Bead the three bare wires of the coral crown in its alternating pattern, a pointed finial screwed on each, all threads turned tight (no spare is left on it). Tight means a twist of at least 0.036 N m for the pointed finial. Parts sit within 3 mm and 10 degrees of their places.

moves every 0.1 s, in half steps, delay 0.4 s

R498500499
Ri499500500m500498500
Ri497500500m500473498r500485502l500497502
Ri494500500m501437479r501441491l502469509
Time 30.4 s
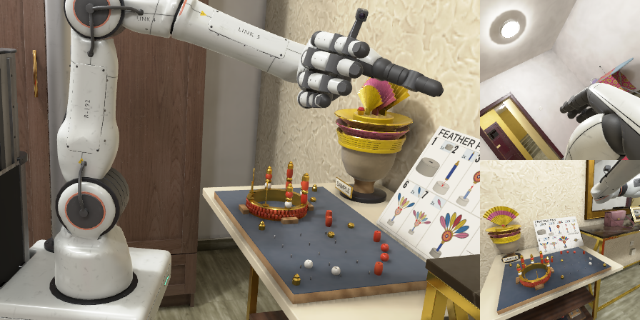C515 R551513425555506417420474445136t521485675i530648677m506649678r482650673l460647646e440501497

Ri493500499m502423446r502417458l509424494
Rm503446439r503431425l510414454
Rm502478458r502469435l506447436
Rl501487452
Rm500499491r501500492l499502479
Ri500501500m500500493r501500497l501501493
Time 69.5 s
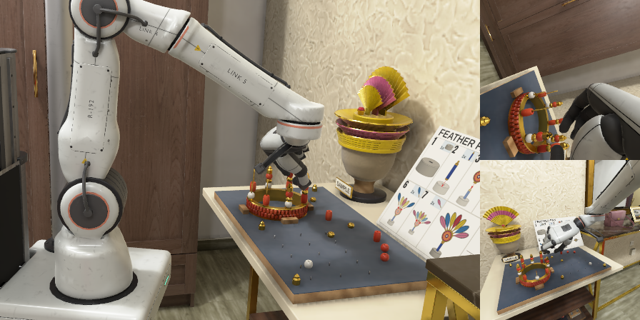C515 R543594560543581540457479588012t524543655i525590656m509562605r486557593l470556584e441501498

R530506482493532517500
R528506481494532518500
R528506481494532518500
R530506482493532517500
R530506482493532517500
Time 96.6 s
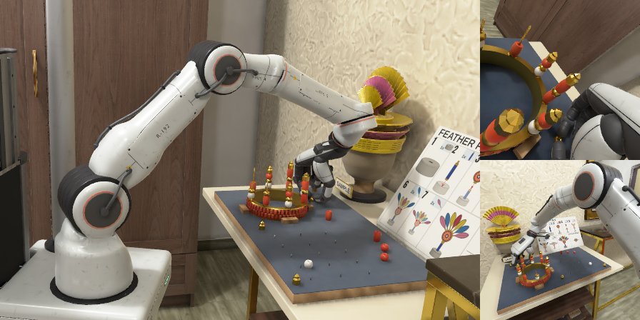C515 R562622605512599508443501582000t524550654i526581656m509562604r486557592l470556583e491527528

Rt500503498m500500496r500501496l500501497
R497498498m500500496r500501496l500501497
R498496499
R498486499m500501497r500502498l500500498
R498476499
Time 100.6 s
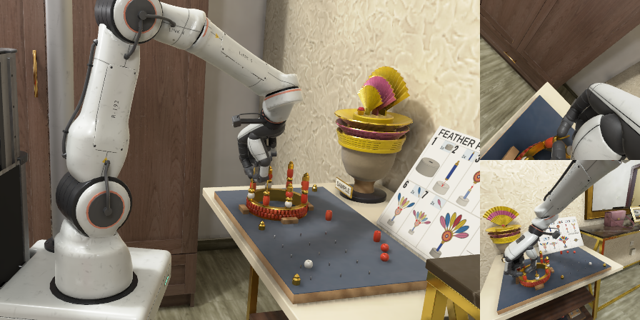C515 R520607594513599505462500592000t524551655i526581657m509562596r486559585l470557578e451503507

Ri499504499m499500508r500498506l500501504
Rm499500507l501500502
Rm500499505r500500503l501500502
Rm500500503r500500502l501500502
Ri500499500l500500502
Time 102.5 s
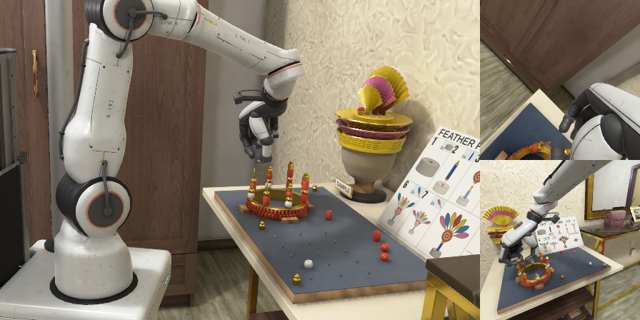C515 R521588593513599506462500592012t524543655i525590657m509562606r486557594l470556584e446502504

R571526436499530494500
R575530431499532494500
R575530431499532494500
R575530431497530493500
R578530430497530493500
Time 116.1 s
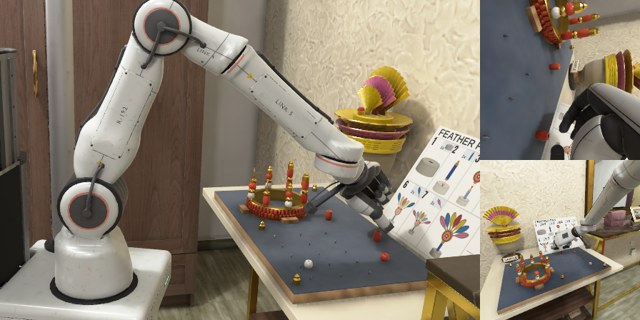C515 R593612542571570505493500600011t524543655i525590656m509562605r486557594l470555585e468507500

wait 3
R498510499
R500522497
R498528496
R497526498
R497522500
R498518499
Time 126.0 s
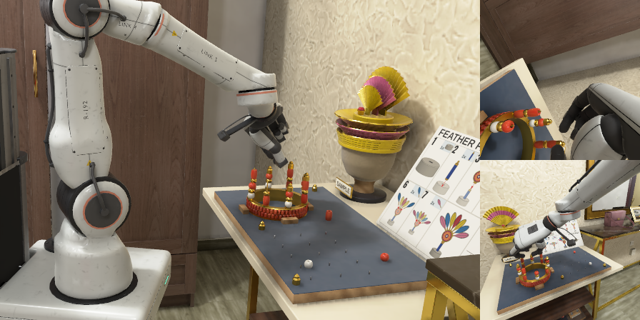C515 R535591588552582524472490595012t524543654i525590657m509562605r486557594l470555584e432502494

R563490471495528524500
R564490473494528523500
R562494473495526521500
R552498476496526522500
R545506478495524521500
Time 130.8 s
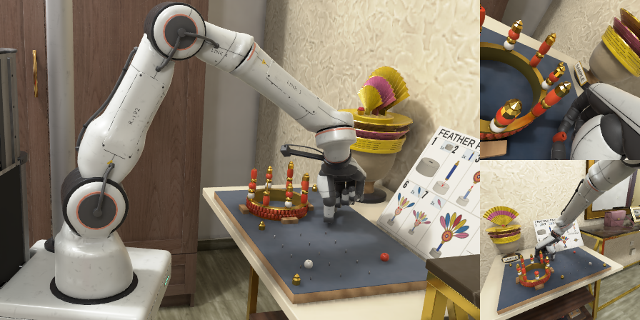C515 R569623571509600497531500595001t525549654i526582656m509561599r486557589l470557579e472509510

R498486499m500501496r499501496l500501497
R498474499
R498454499m500502498r499502498l500501498
R498434499
R498412499
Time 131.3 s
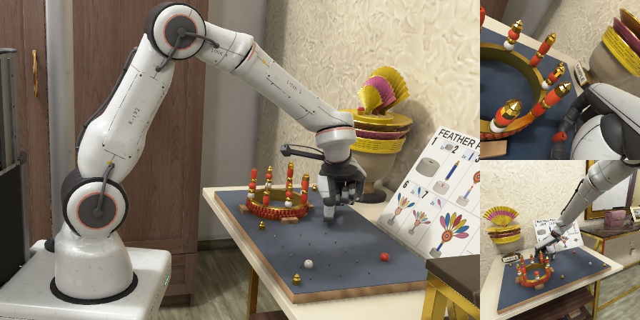C515 R569622571509600497531500595001t525549654i526582656m509561592r486558582l470559574e472509510

R494396498
R479396495
R459406495499502502500
R430440491499510502500
R404474490502518501500
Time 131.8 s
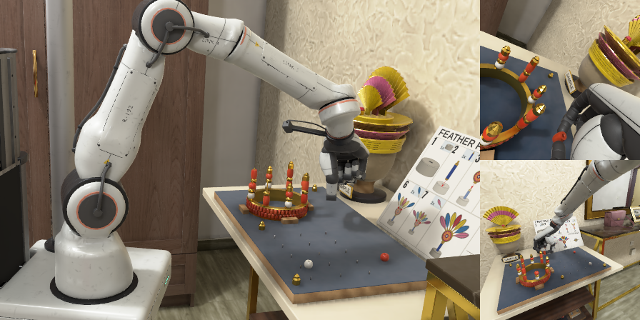C515 R569606571509600497531500595002t525549654i526582656m509563589r485560580l469560572e466507508

R392506489502518501500
R392520489500516500500
R404524490499514502500
R414520489499512502500
R437514491499508502500
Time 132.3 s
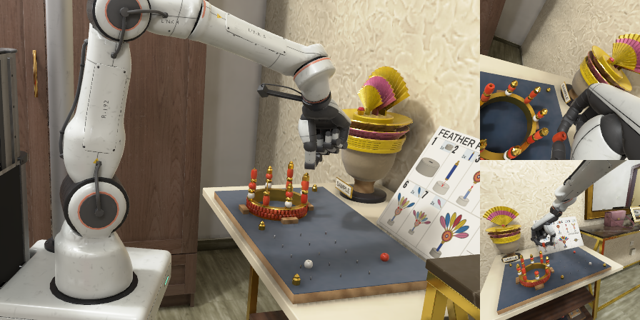C515 R548590569509600497541499591002t525549654i526582656m509564589r485560580l469560572e442501499

R460508493499506502500
R480506498
hold
R501498498
hold
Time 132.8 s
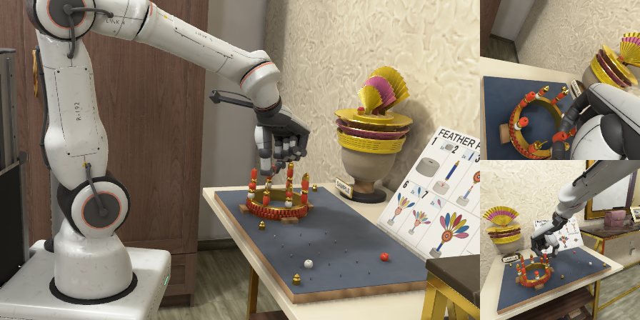C515 R529595567509600496551499586002t525549654i526582656m509564589r485560580l469560572e424503490

hold
hold
R501500498
hold
hold
hold
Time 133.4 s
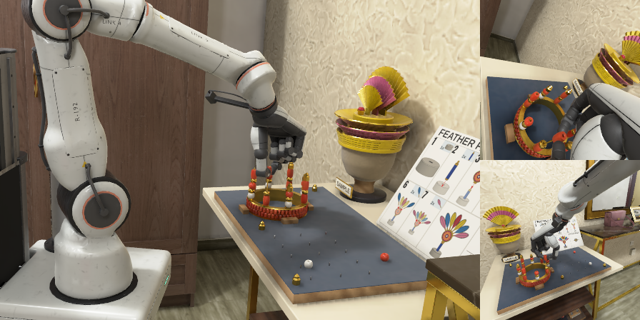C515 R528595567508600495551500586002t525549654i526582656m509564589r485560580l469560572e424503490

R500506500503500500500
R500512500506500499500
R500516497
R498516496
R498520499
R498524499
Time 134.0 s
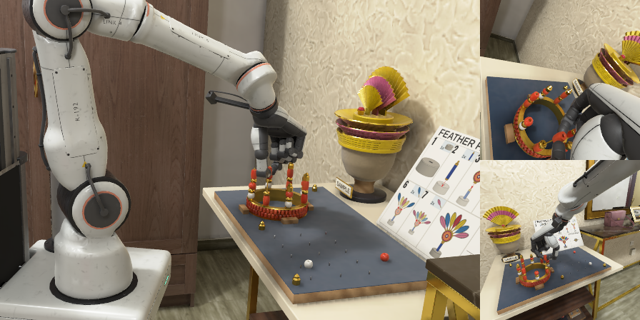C515 R528596567508600497551499586002t525549654i526582656m509564589r485560580l469560572e424503490

R498526499
R500522497t500504499i500496499r500501499
R500512497t500501500i500499500
Rt500499500i500501500r500499500
R498500499t500498500r500499500
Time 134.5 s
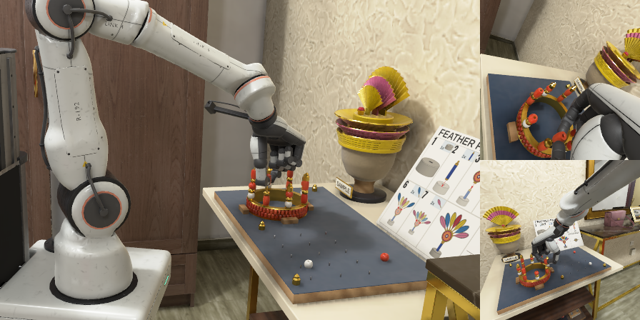C515 R528602567508600497551498586002t525549654i526582656m509564589r485560580l469560572e426502491

Ri500502499
Rt500498499i500502499
Rt500497500i500503500
Rt500498500i499503500m500499505r500499502l501498503
Rm500498509r500498509l500498505
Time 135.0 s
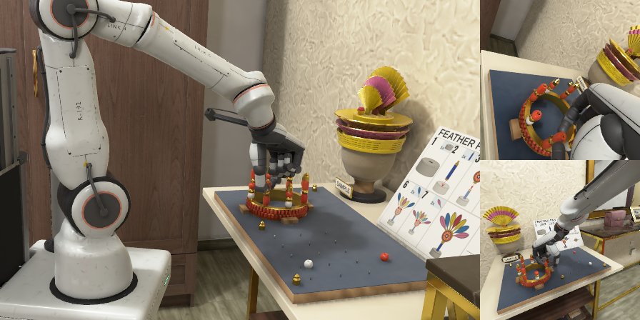C515 R528605567508600498551498586005t524547654i526583657m509564589r486560580l469560572e426502492

Rm500498510l501497508
Rt500500501m499500509r500499505l501498506
Rm499500507r500500503l500500504
Rm500500503r500500503l500500502
R501496498m500500502l500500502
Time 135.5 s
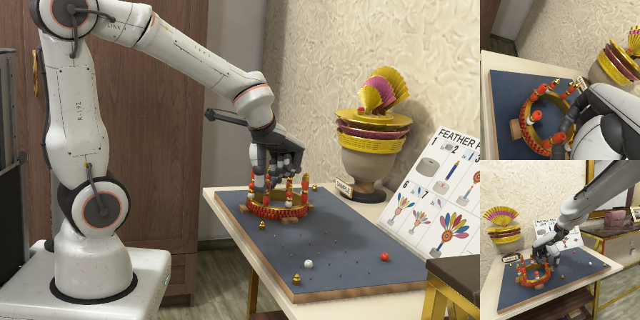C515 R528605567508600498551498586008t524545654i525587656m509562594r486558583l469558575e426502492

R501486498r500500503l501500502
R501472496m500501502r500500503l501500502
R502456484
R506452465502502501500t500498500i500502500l500499501
R511476434l500499501
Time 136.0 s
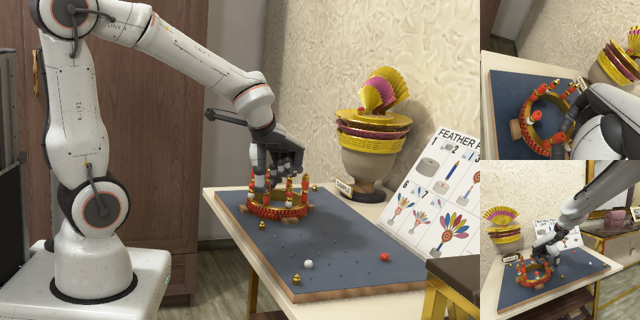C515 R528604567508600498551498586008t524545655i525588656m509561604r486557591l469556582e426502492

R515508407500502503500
R516524396499504504500
R517524394499504504500
R517524394499504504500
R519526392498504503500
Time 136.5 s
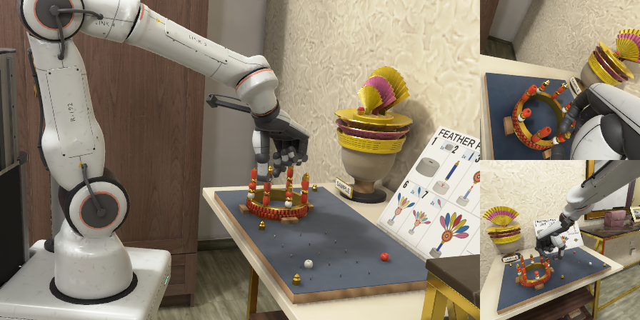C515 R529596560508600499551497586011t524544655i525590656m509562606r486557594l469556584e421503490

R519526392498504503500
R517526394498504503500
R519526392498504503500
R519526392498504503500
R519524392498504503500
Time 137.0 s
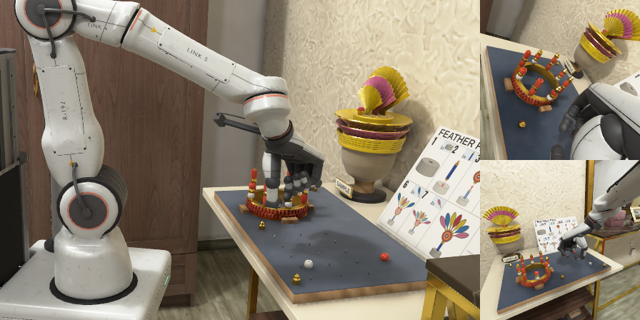C515 R534602529505600500555497584012t524543655i525590656m509562606r486557594l469555585e422503498

R516524396496504505500
R516522403496504505500
R515522415498504503500
R510516438
R505510459
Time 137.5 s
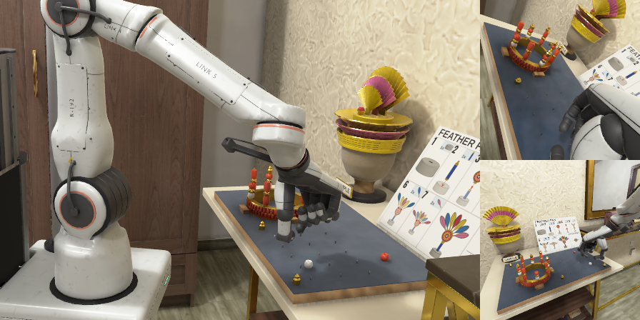C515 R538608503503600501557498582012t524543655i525590656m509562606r486557594l469555585e432502499

R502504480
hold
hold
R499500502
hold
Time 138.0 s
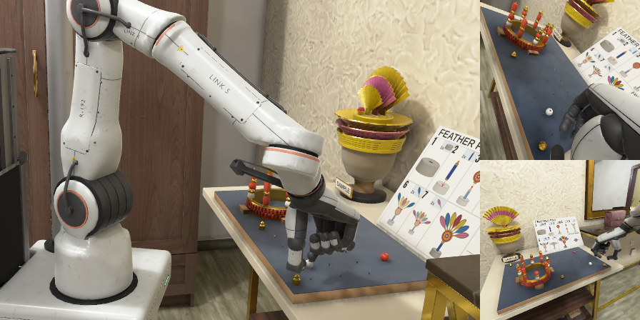C515 R541613483501600501559499580012t524543655i525590656m509562606r486557594l469555585e444502494

hold
hold
R499500502
hold
hold
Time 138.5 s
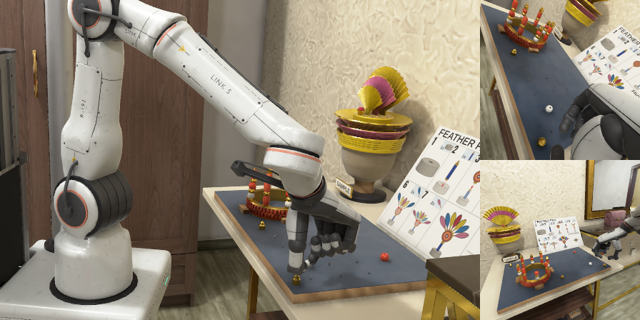C515 R541613483501600500559500581012t524543655i525590656m509562606r486557594l469555585e444502494

hold
R492510504
R484520508
R483526510499500502500
R486526509
R492524504
R496520502
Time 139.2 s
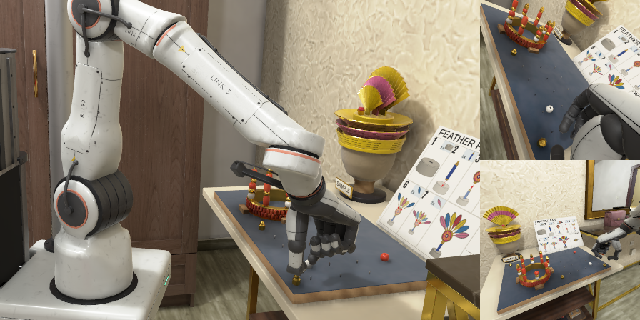C515 R540615484501600500559500581012t524543655i525590656m509562606r486557594l469555585e443502494

R498512499
hold
hold
Rt500504500i500498500
Rt500506500i500495500
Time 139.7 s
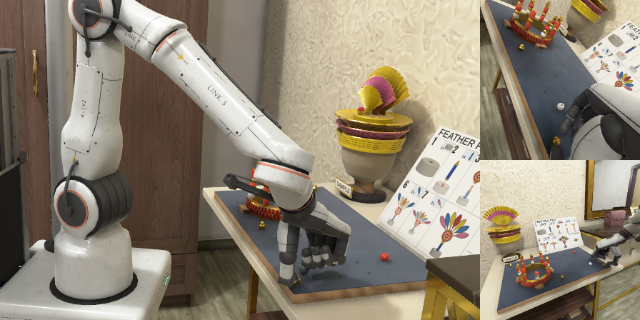C515 R538621485500600499559501580012t524543655i525590656m509562606r486557594l469555585e444502494

hold
Rt500503500i500495500
Rt500502500i500495500
Rt500502500i500495500
Rt500503500i500495500
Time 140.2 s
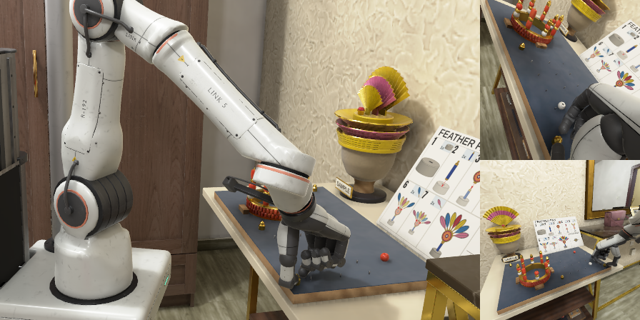C515 R538622485500600499559501580005t524548655i525586656m509562606r486557594l469555585e444502494

Rt500504500i500495500
Rt500499500i500499500
Rt501501498i501498498m500500499r500500499l501500499
Rt501503497i501497497m500500496r500500496l501501497
Rm500499495l501501496
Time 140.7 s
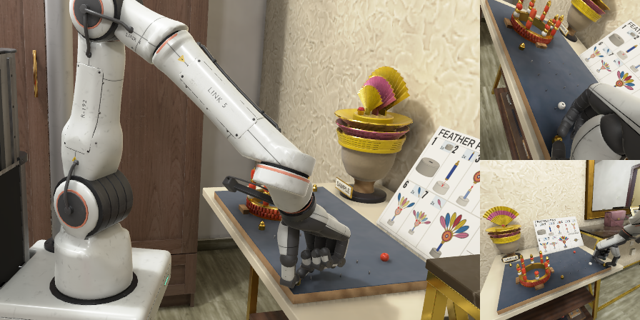C515 R538622485500600499559501580000t524551655i526581657m509562606r486557594l469555585e444502494

Rt500505499i500496499m500500495r500500496l501500496
Rt500505498m500500495r500500496l500501497
Ri501495498m500500496r500500496l500501497
R500498500t500506497i501494497m500500496r500501496l500501497
R500490500m500500496r500501496l501501497
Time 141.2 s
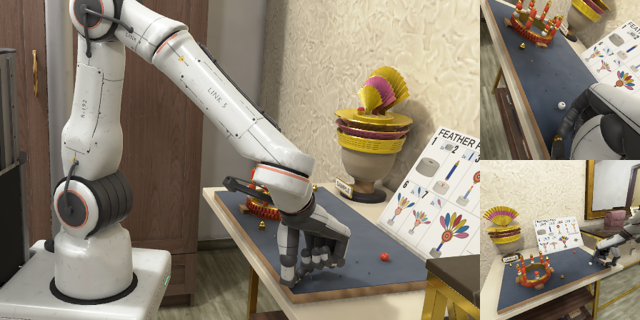C515 R538622485500600499559501580000t525551654i526580656m509561601r486557590l470556581e444502494

R499480504t501506498m500500496r500501496l500501497
R497474518500496500500t501504499i501496499m500500496l500501497
R494472535500492500500t500503499i500497499m500501498r499502498l500500499
R491470560502486501500m500501501r499502500l500500501
R488470578502480501500r499501501
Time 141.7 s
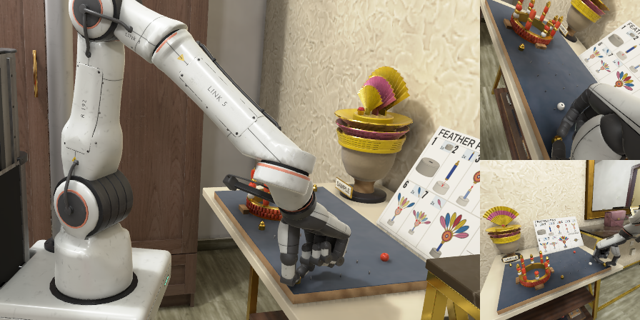C515 R538620485500600499559501580000t524551655i526580657m509562594r486558583l470558576e443502494

R487470589501476498500m500500502r500500502
R486470594503476500500t500504498i501496497
R485468595502476501500i501495497m500500499r500501499l501500499
R486468594503476500500t500505498m500501497r500501497l501500498
R485468595504476501500i501494497l500501498
